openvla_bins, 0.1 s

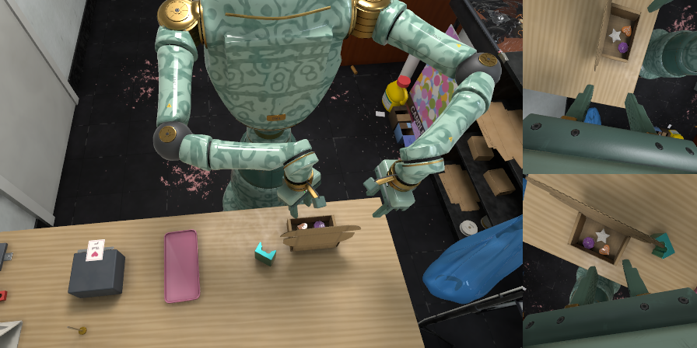R 106 91 952, 12 61 78, -73 59 -35, 40. L 288 73 895, -18 50 85, -11 -87 49, 51. Base. Camera 1046, 0 -49 -87

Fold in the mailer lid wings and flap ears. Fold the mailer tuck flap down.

125 129 120 128 115 107 84 121 135 128 127 129 128 90 128 128 128
